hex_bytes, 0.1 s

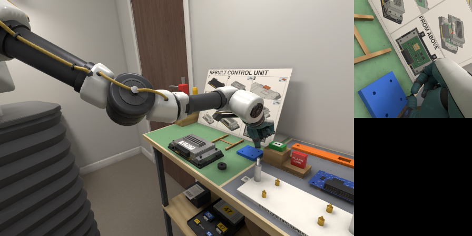R 272 320 557, 25 97 -3, 50 -10 86, 0, tips 17 35 106, 19 55 108, 6 43 68, -10 41 61, -22 40 55. Base. Camera 356, -3 32 95, 100 9 0

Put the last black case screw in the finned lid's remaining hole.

82C8057807FA7EA81CFFF800800800800800800800800800800800800800800800800800800
